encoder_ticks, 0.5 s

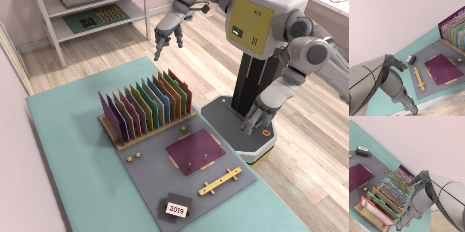R joints 99 46 -61 104 -106 96 -104, 560 -22 273, 0 0 -100, 100 0 0, 73, tips 9 -10 133, 17 112 134, 7 47 81, -11 43 71. L joints 33 76 -1 130 73 -97 48, 541 399 245, 0 0 -100, -100 0 0, 104, tips 9 10 133, 26 -112 135, 6 -113 135, -11 -44 71. Torso joints 582. Base. Camera 1081 642 853, -42 -51 -75, -77 63 1
3179,2575,1355,3231,839,3141,870,73,9,-10,133,17,112,134,7,47,81,-11,43,71,2429,2915,2040,3527,2881,948,2592,104,9,10,133,26,-112,135,6,-113,135,-11,-44,71,582,0,0,2048

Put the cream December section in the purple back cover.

3180,2577,1356,3235,840,3142,872,73,9,-10,133,17,112,134,6,47,81,-11,43,71,2430,2916,2042,3530,2883,945,2595,104,9,10,133,26,-112,135,6,-113,135,-11,-44,71,582,-3,-4,2056
